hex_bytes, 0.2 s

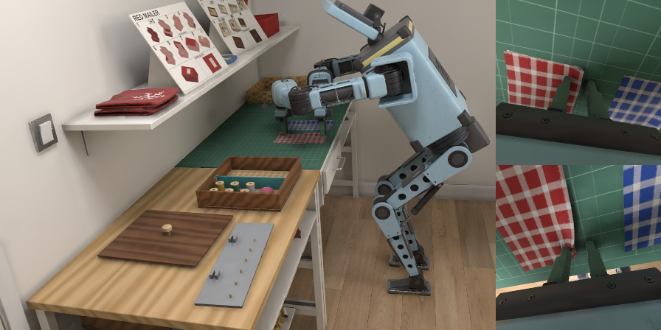R 260 735 2144, 0 100 -1, 31 1 95, 26. L 92 734 2204, 1 100 1, 32 -1 95, 25. Base. Camera 749, -4 37 93, 99 11 0

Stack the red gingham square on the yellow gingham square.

7F87EC7FB800800800CF98077EE802800800800CE0800800800
